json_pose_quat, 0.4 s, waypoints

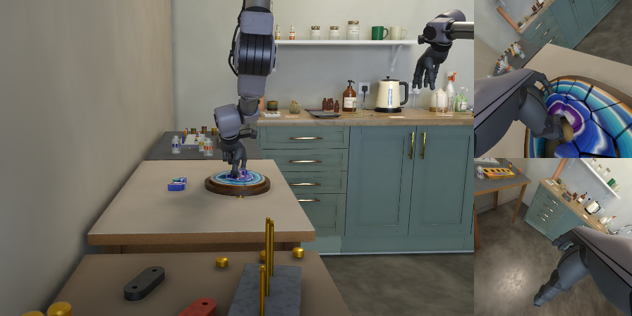R 344 -358 303, 0 0 -100, 100 0 0, 96, tips 15 -12 123, 26 105 124, 5 106 125, -16 106 122, -40 102 103. L 246 278 25, 1 0 -100, -98 22 -1, 24, tips 15 -20 108, 23 -73 109, 5 -45 63, -12 -42 56, -28 -40 51. Base. Camera -1198 334 375, 98 -4 -20, -4 -100 0
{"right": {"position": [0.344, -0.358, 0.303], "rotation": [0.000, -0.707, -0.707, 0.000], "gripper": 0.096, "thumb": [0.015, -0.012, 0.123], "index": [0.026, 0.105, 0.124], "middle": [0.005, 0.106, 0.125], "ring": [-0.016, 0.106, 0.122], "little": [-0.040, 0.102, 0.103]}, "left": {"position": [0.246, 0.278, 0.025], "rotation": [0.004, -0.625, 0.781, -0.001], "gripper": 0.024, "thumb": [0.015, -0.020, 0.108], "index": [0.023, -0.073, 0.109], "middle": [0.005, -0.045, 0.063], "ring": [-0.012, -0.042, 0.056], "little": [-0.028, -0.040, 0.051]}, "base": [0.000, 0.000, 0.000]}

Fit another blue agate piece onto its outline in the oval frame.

{"left": {"rotation": [0.004, -0.611, 0.792, -0.001], "gripper": 0.023, "thumb": [0.015, -0.019, 0.108], "index": [0.023, -0.074, 0.109], "ring": [-0.012, -0.041, 0.056], "little": [-0.027, -0.040, 0.051]}}
